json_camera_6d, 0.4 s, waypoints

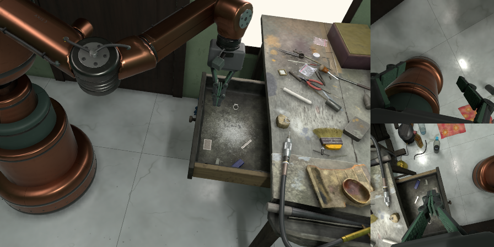R 98 -74 920, -9 75 66, -99 -15 4, 0. L -429 -203 1395, -7 62 78, 61 64 -47, 138. Camera 1584, 6 -62 -78
{"right": {"position": [0.098, -0.074, 0.920], "rotation": [-0.123, 0.645, -0.754, -0.989, -0.145, 0.038], "gripper": 0.000}, "left": {"position": [-0.429, -0.203, 1.395], "rotation": [0.792, -0.443, 0.421, 0.607, 0.644, -0.465], "gripper": 0.138}}

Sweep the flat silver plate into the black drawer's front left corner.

{"right": {"position": [0.092, -0.007, 1.003], "rotation": [-0.122, 0.639, -0.759, -0.989, -0.147, 0.035], "gripper": 0.001}, "left": {"position": [-0.436, -0.136, 1.477], "rotation": [0.791, -0.438, 0.427, 0.607, 0.642, -0.468], "gripper": 0.138}}
